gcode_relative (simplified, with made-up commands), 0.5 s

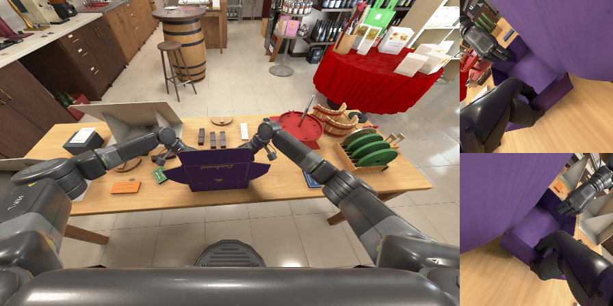R 467 -72 857, 2 -12 -99, -14 98 -12, 5, tips 16 37 123, 22 57 123, 6 56 122, -11 43 56, -22 42 51. L 454 173 846, 2 13 -99, 8 99 13, 3, tips 18 -35 124, 22 -54 124, 8 -53 123, -10 -44 56, -22 -42 51. Base. Head 0 52. Camera 65 0 1464, 62 0 -78, 0 -100 0

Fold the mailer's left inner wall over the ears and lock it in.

T1 G91 G1 X-0.6 Y-0.6 Z-15.1 A0.0 B0.0 C0.0 S0.3
T1 M100 (index) 0.2 1.0 0.2
T1 M100 (middle) 0.3 1.5 0.5
T2 G91 G1 X-0.5 Y0.0 Z0.3 A0.0 B0.0 C0.0 S0.4
